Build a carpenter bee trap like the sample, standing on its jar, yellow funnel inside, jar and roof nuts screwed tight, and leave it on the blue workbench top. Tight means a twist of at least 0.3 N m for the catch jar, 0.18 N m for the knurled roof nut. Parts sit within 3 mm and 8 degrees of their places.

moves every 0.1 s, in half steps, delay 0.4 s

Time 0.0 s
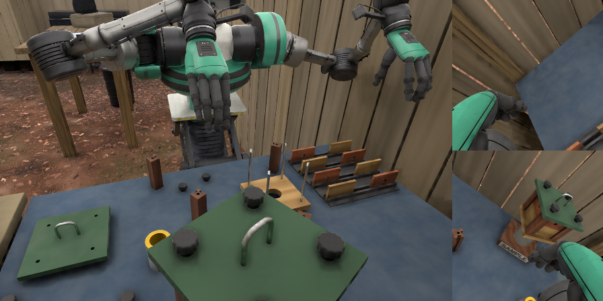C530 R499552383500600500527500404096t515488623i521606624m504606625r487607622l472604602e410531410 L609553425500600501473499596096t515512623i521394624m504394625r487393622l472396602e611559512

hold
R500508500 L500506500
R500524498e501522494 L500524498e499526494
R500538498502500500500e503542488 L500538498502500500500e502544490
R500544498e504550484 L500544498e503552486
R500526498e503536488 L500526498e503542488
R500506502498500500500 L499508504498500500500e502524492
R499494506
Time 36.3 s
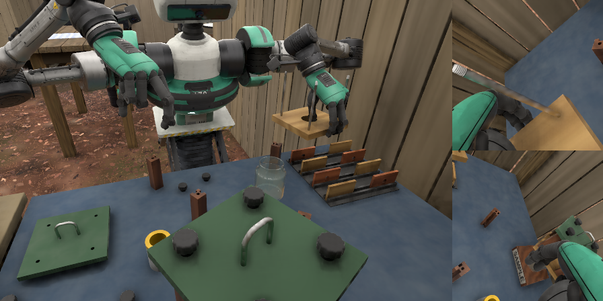C530 R463549370496599489591499459090t515494624i524599625m506599625r490540566l478540560e374545407 L564575412514599509445500584043t515485624i524427625m507427625r489457556l478458551e602546489

R470504502 L462522487502462501500e469448435
R491502501 L464520488502460501500e466446440
L466520488502462501500e462456443
L468520489502466501500e464466450
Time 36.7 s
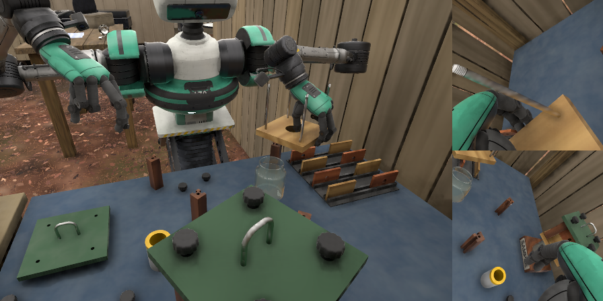C530 R442552371496599486596500472090t515494624i524599625m506599625r490540566l478540560e361545424 L556580410511599513424500565043t515485624i524427625m507427625r489457556l478458551e599543472

L475524492502476501500e470476463
L485524495499486502500e482482479
L494516498499494502500e492490493
Le498496499
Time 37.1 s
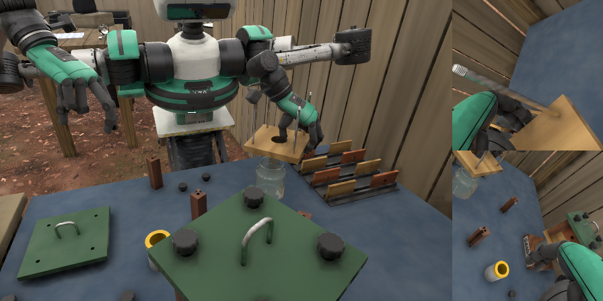C530 R438552371496599486597500474090t515494624i524599625m506599625r490540566l478540560e359545427 L548585407508598516409501541043t515485624i524427625m507427625r489457556l478458551e591533458

hold
Lt503464490
hold
hold
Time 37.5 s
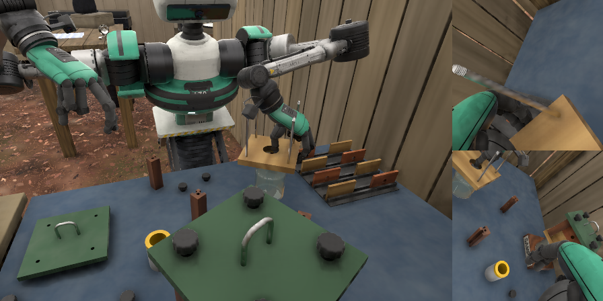C530 R438553371496599486597500474090t515494624i524599625m506599625r490540566l478540560e359545427 L545591406506598517404501529043t515485624i524427625m507427625r489457556l478458551e586529453

hold
L501498498499500502500 B498500500
L503498492 B496500500
L503496491 B494500500
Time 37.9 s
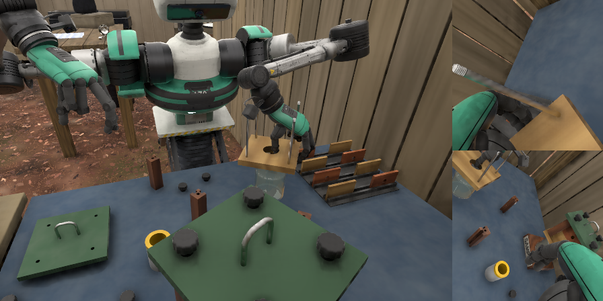C530 R438553371496599486597500474090t515494624i524599625m506599625r490540566l478540560e359545427 L545591406506598517404500529043t516485624i524427625m507427625r489457556l478458551e586529453

L504496489 B493500500
L506496483 B491500500
L507498479 B489500500
L506498477 B487500500
L508496477 B486500500
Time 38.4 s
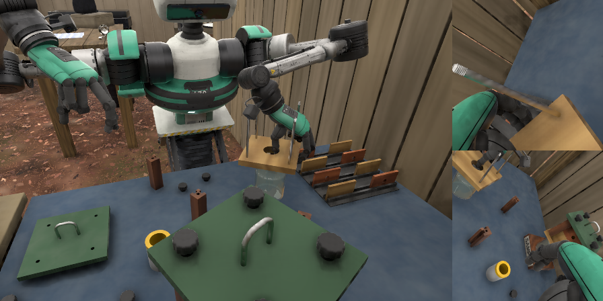C530 R438553372496599486597500474090t515494624i524599625m506599625r490540566l478540560e359545428 L545591406505598517404500529043t516485624i524427625m507427625r489457556l478458551e586529454

L508496475 B485500500
L509496473 B485500499
L510498470 B484500499
L510498470 B484500500
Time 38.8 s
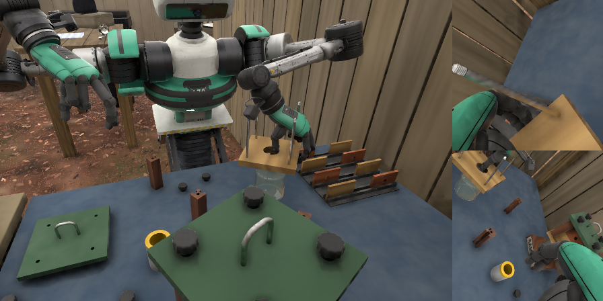C530 R436553376496599486597500474090t515494624i524599625m506599625r490540566l478540560e357545433 L545591405505598517404500529043t516485624i524427625m507427625r489457556l478458551e584529457

L510498472 B484500500
L510496472e491496490 B484500500
L510496472e491496490 B484500500
L509496473e492494493 B485500500
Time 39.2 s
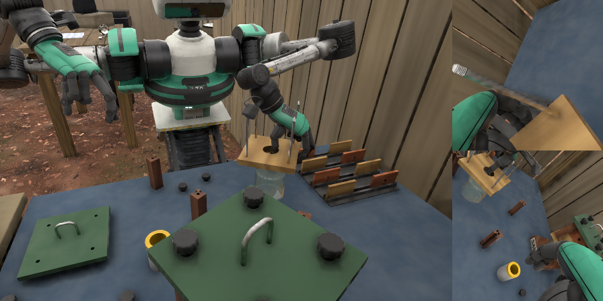C530 R434553383496599486597500474090t515494624i524599625m506599625r490540566l478540560e355545439 L544591405505598517404500529043t516485624i524427625m507427625r489457556l478458551e580530461

L508498475 B486500500
L508496475 B487500500
L507498479 B489500500
L506498483 B490500500
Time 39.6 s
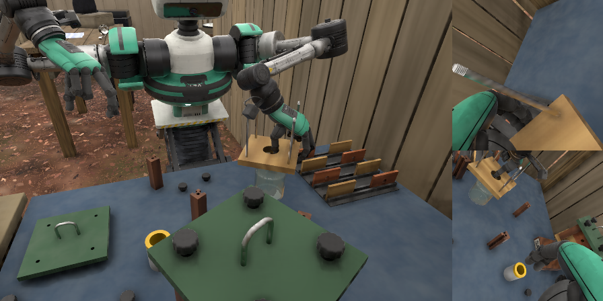C530 R432553389496599486597500474090t515494624i524599625m506599625r490540566l478540560e353545445 L544591406505598517404500529043t516485624i524427625m507427625r489457556l478458551e576530466

L505498485 B492500500
L504498489 B494500499
L503496492 B496500499
L501498496
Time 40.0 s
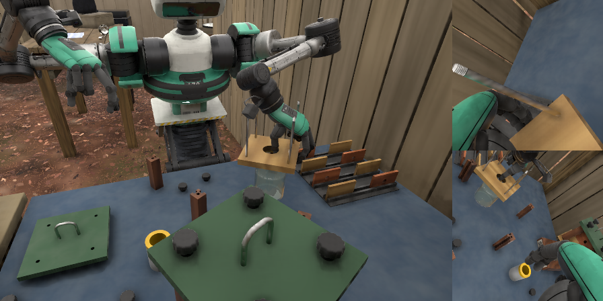C530 R430553395496599486597500474090t515494624i524599625m506599625r490540566l478540560e351545451 L544591406505598517404500529043t516485624i524427625m507427625r489457556l478458551e573530469

hold
hold
L500498500
hold
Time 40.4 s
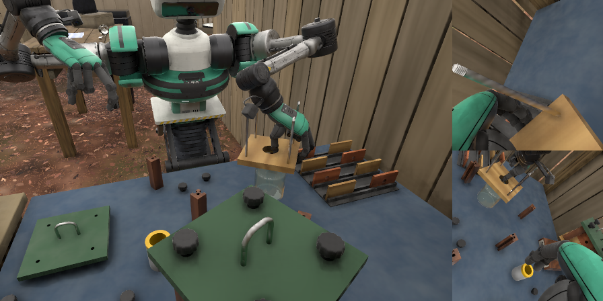C530 R429553397496599486597500474090t515494624i524599625m506599625r490540566l478540560e350545454 L544591406505598517404500529043t516485624i524427625m507427625r489457556l478458551e571530471

hold
L502498501
Le501490504
L504498501
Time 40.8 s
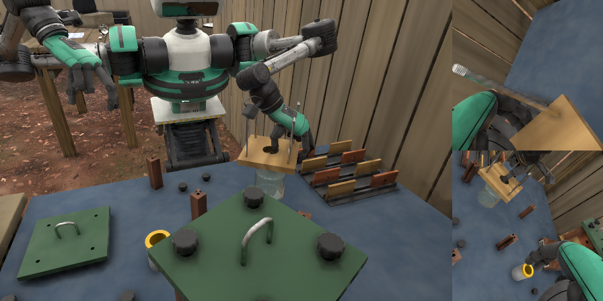C530 R429553397496599486597500474090t515494624i524599625m506599625r490540566l478540560e350545454 L544591406505598517404500529043t516485624i524427625m507427625r489457556l478458551e571530471

hold
hold
hold
R521498488510510495500t500494499i500504500m500506500
R546498475521522488500t500493499i500505500m500507500
